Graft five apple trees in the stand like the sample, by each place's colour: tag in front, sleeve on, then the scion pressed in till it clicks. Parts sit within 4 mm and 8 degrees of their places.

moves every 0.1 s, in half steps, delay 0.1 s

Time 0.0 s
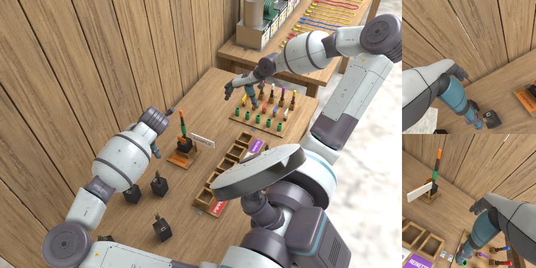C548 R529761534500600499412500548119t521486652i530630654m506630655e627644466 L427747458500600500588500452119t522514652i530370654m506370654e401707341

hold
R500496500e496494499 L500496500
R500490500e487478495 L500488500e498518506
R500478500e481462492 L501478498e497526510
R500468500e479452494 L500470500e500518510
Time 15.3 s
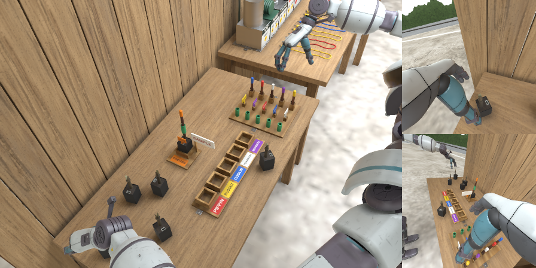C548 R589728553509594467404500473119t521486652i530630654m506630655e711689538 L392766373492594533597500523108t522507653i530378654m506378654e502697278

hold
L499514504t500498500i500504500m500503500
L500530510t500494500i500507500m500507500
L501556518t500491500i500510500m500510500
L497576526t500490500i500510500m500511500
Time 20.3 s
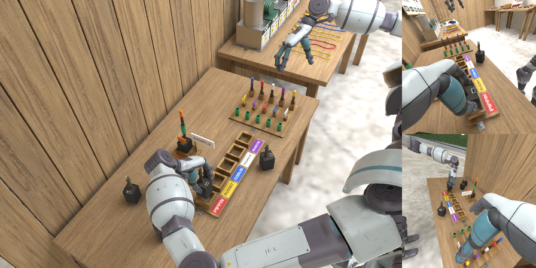C548 R589728553509594467404500473119t521486652i530630654m506630655e711689538 L486780437529594483448500415044t521477653i530413654m506412655e490716322

L502540501
L500546500502500501500
L500544500e505512504
L500532500
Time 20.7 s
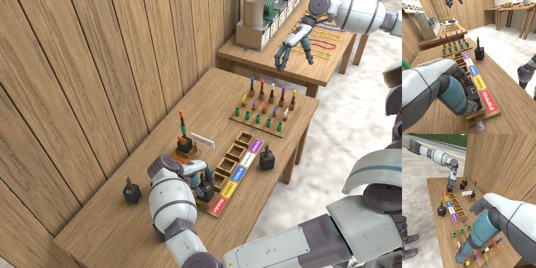C548 R589728553509594467404500473119t521486652i530630654m506630655e711689538 L486789437528594483448501415044t523477654i530413654m506413655e491720323

L500518500
L500508500
L500502500
hold
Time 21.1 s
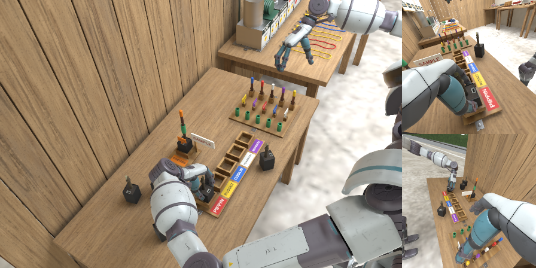C548 R589728553509594467404500473119t521486652i530630654m506630655e711689538 L486792438528595484448501415044t523477654i530413654m506413655e492721324

hold
Rm500499500
Ri497500500m500482500
Ri494500500m500450485 Lt501476495
Ri493500499m502433457
Ri494500499m503445442
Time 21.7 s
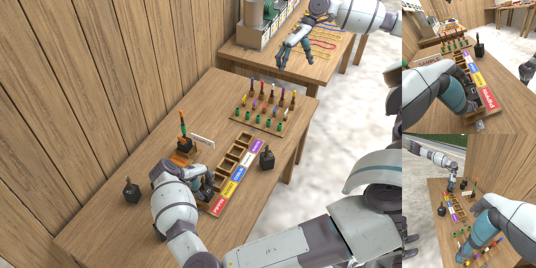C548 R589728553509594467404500473113t521486652i527629653m506610653e711689538 L486792438528595484448501415044t523477654i530413654m506413655e492721324

Rm503473454
hold
Rm500498493
hold
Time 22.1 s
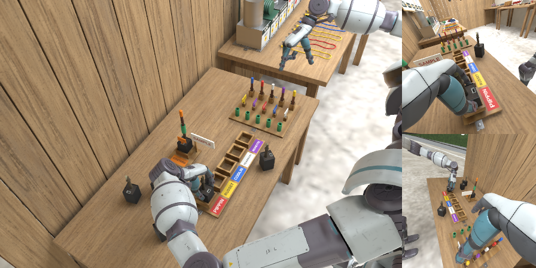C548 R589728553509594467404500473085t521486652i521629653m509555595e711689538 L486792438528595484448501415044t523477654i530413654m506413655e492721324

Rt500501500i500492502 Lt500480496i499513497m501507497
R494506495503498500500t500504501i500488502 Lt500493499i500505499m500503499
R487514487508494503500t500508502i500486502 L500500500t500501500i500499500m500499500
R473530473515484507500t500510501i500488500
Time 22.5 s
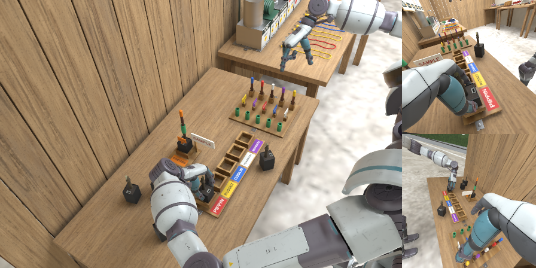C548 R588730552509595469404500471076t522490653i521618655m508554593e710690538 L486792438528595484448501415046t523479653i530412654m506412654e492721324

R460544461523476510500t500511501i500489500 Li500499500m500499500
R449558452532468515500t500511500i500496500 Lt500501500i500499500m500499500
R441564449538464517500t500510500i500496500 Lt500502500i500497500m500497500
R433574463535466517500t500506500i500499500 Lt500505500i500492500m500492500
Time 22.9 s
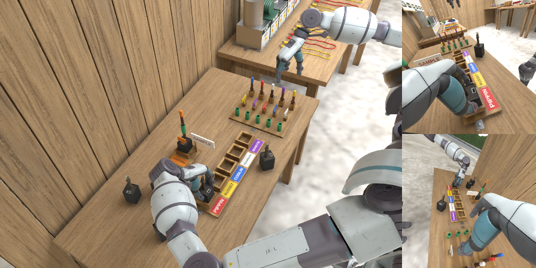C548 R579739545505599489411499454059t522502654i521609655m508554593e706697538 L486792438528595484448501415049t523480654i530410654m506411655e492721324

R430580486529470518500t500506501i501488500m500500498 Lt499507500i500490500m500489500
R444584517524470521500t500499500i500499500m500501500 L500498500t499509500i500489500m500488500
R462586542524468524500t500501499m500500501 L499496502t499509500i500489500m500489500
R480590561525466530500m500500501e500536484 L498486503t499510500i500489500m500489500
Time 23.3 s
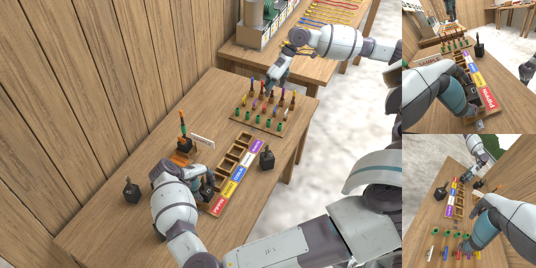C548 R565756545491599509425499434051t522507654i522603655m508555592e696712537 L486792437528595484448501415068t522488654i530399654m506399655e492721323

R492594565528464532500t500502499 L495476503t500511500i500488500m500489500
R498590564527466531500t500509500i501491500m500500499 L487452507t500511500i500488500m500488500
R498586552522470527500t500502500i500499500 L480430512t500511500i500489500m500489500
R499568537515482517500i500501500 L471404518t500508500i500492500m500491500
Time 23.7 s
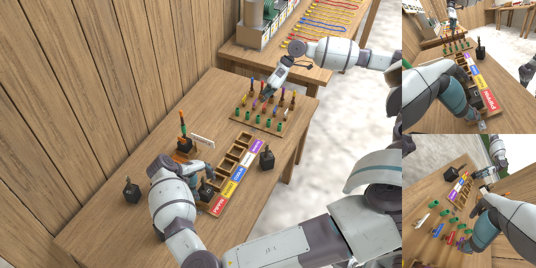C548 R562775559465591521445498417047t522511653i522602655m508554593e696721533 L484785439528595484448501415096t522501654i530384655m506385655e491719324

R500552523 L466394514t500504500e479452511
R500532510 L461402482507506511500
R500518500 L457418441516514522500
R501506498 L458442408521518532500
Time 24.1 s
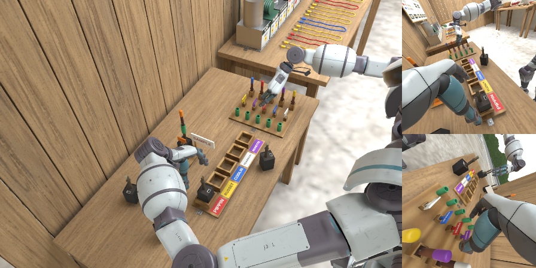C548 R561785563460589523449499414050t522510653i522606655m508554592e695727531 L476764438522597486445501416108t521507654i530378655m506378655e487709324

L458462391526520535500e525464380
R501502498 L457482383527522537500e537466372
L454494383528522535500e547470372
L454508383531522532500e555474378
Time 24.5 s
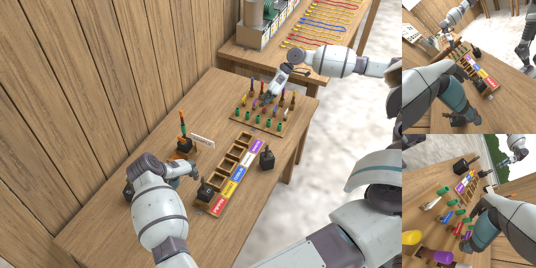C548 R561786563460588523449500414050t522510653i522606655m508554592e695727530 L465757416495600505433500426108t521507654i530378655m506378655e492702299

L454518383532522530500e560474384
L457526390532522530500e562476398
L464536403532522527500e555476416
L472538432522516520500
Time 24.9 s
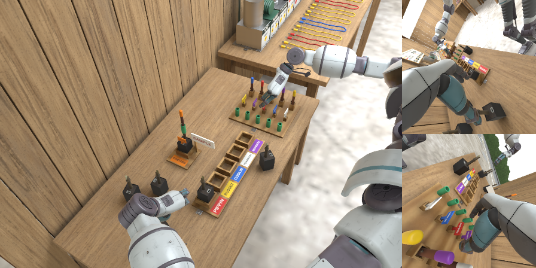C548 R561785563460588524449500414050t522510653i522606655m508554592e695727530 L454762391475591534421501439108t521507654i530378655m506378655e507695270

L484540462
L491530488
L497518498
L500508500
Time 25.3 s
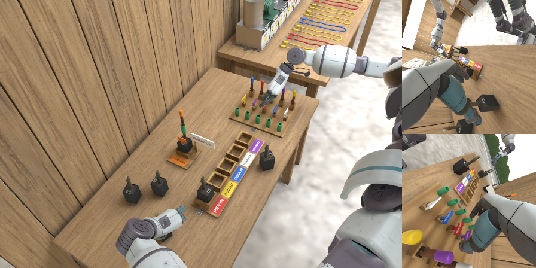C548 R561786563460589524449500414050t522510653i522606655m508554592e695728530 L452768386473588538419500442108t521507654i530378655m506378655e509695267

L500504500
hold
hold
hold
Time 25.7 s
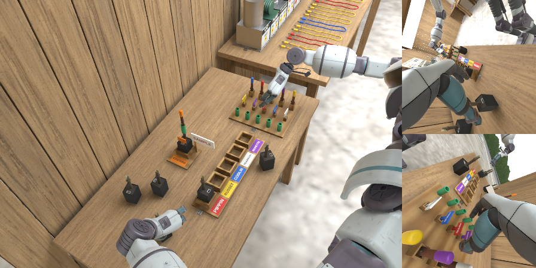C548 R561786563460589524449500414050t522510653i522606655m508554592e695728530 L452768386472588538419500442108t521507654i530378655m506378655e509695268

hold
L498512506i500501500m500501500
L493526512t500497500i500505500m500504500
L487550523t500493500i500508500m500508500
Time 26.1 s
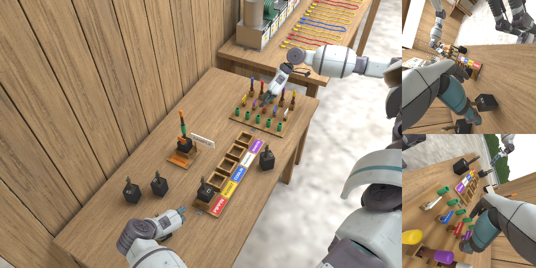C548 R561786563460589524449500414050t522510653i522606655m508554592e695727530 L451770387473588538419500442107t521507654i530379655m506378655e509696268

L480568532t500491500i500510500m500510500
L476582537t500491499i500511500m500511500
L474580536t500491499i500511500m500511500e483546548
L481564528t500491500i500511500m500511500e486534540
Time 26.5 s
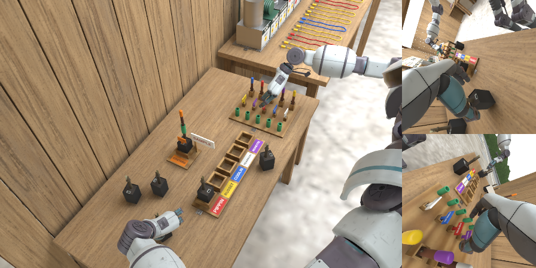C548 R561786563460589524449500414050t522510653i522606655m508554592e695727530 L446787395473588538419501442081t522495653i530393655m506392655e505708279

L486546522t500490500i500511500m500511500e492526529
L490534513t500489500i500511500m500511500e494520521
L493524509t500490500i500511500m500512500
L495512506t500490500i500506500m500511500
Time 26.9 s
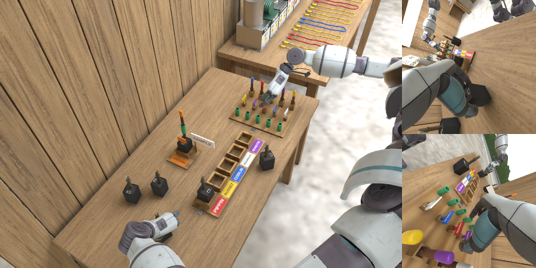C548 R561786563460589524449500414050t522510653i522606655m508554592e695728530 L444795398473588538419500442056t522483653i530407655m506405655e503712284

Lt500490500i500505500m500505500
Lt500495500i500501500
Lt500497499i500505499m500502499
L500498500t501489498i500510498m500506498
L500486500t501480496i500515497m500509497
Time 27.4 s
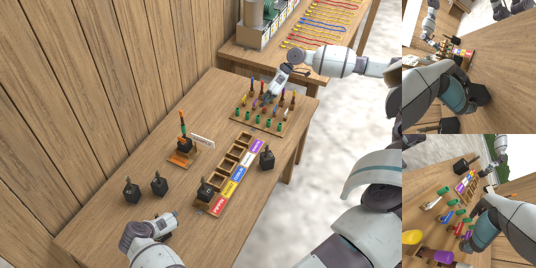C548 R561786563460589524449500414050t522510653i522606655m508554592e695728530 L444796398472588538419500442047t522478653i530410655m506410655e503713285

L502470501m500507498
L510442510t501476496i499516497m500510498
L520420523500498500500t502476495
L533402539500494500500e497460485
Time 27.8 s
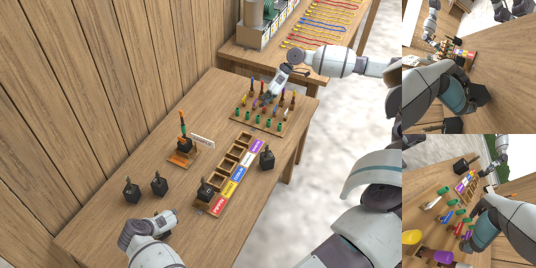C548 R561786563460589524449500414050t522510653i522606655m508554592e695728530 L444789399472588538419500441044t522477653i530412654m506412654e503710283

L545396553500488500500i500516496e495458486
L552394561501488498500e493464492
L554398560501488498500e490472500
L555398563501488498500e488474506
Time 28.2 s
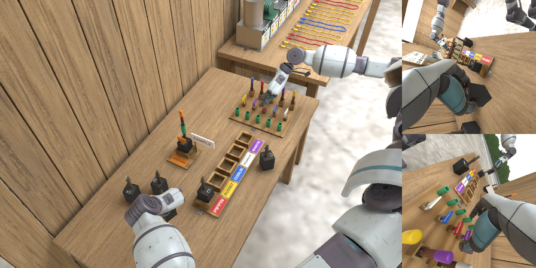C548 R561786563460589523449500414050t522510653i522606655m508554592e695727530 L453768409469588536423499436044t522477653i530413655m505413655e502702281

L557402567501488498500
L563414575503490500500
L571434584502490501500
L577462593500490500500e470506555
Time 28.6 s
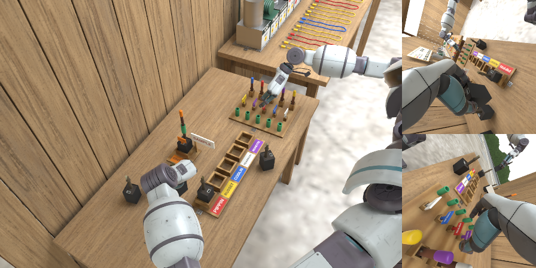C548 R561786563460589524449500414050t522510653i522606655m508554592e695727530 L465748423466588533429500429044t522477653i530413655m505413655e498698284

L582488600501490498500e468516567
L583510598501490498500e472528575
L583524595501490498500e478536580
L578548589502490501500e486546580
